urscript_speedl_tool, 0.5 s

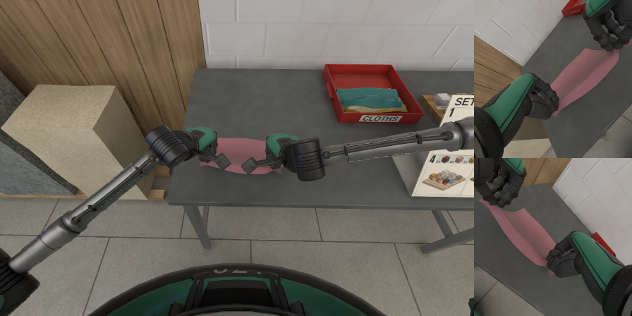R 98 506 340, 2 100 8, -16 -8 98, 0, tips 15 39 124, 21 52 126, 5 52 125, -13 47 122, -27 49 109. L -79 506 360, 0 100 8, -34 8 -94, 0, tips 15 -42 123, 21 -54 125, 4 -53 124, -12 -50 122, -28 -52 109. Base. Head 0 54. Camera 621, 0 82 58, 100 0 0

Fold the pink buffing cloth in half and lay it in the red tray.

speedl(in_tool([-0.007, 0.026, -0.129, -0.14, -0.03, -0.03]), a=5) # right
rq_move(255) # right
set_thumb([0.000, 0.000, 0.000]) # right
set_index([0.000, 0.000, 0.000]) # right
set_middle([0.000, 0.000, 0.000]) # right
set_ring([0.000, 0.000, 0.000]) # right
set_little([0.000, 0.000, 0.000]) # right
speedl(in_tool([-0.007, -0.015, -0.130, 0.14, -0.05, -0.04]), a=5) # left
rq_move(255) # left
set_thumb([0.000, 0.000, 0.000]) # left
set_index([0.000, 0.000, 0.000]) # left
set_middle([0.000, 0.000, 0.000]) # left
set_ring([0.000, 0.000, 0.000]) # left
set_little([0.000, 0.000, 0.000]) # left
set_base([0.000, 0.000, 0.000])
set_head([0.00, 0.00])
